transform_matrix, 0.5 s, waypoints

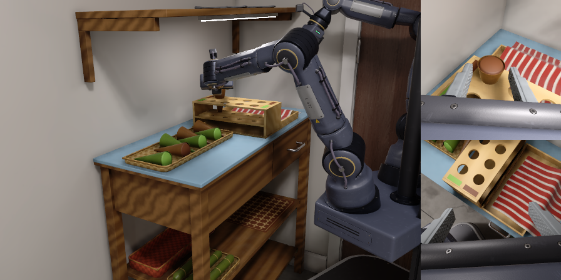R 413 42 251, 29 51 -81, 87 -49 0, 110. L 580 255 148, 71 -61 -36, -64 -76 2, 53. Base. Camera -595 1133 412, 78 -55 -30, -59 -81 -2
right matrix: 0.397 0.872 0.286 0.413 0.704 -0.489 0.514 0.042 0.588 -0.003 -0.809 0.251; gripper: 0.110
left matrix: 0.289 -0.644 0.708 0.580 -0.217 -0.764 -0.607 0.255 0.933 0.022 -0.360 0.148; gripper: 0.053
base: 0.000 0.000 0.000

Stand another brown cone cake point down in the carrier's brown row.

right matrix: 0.407 0.866 0.289 0.413 0.699 -0.499 0.512 0.042 0.588 -0.007 -0.809 0.251
left matrix: 0.676 -0.348 0.649 0.532 -0.104 -0.918 -0.384 0.357 0.729 0.192 -0.657 0.155
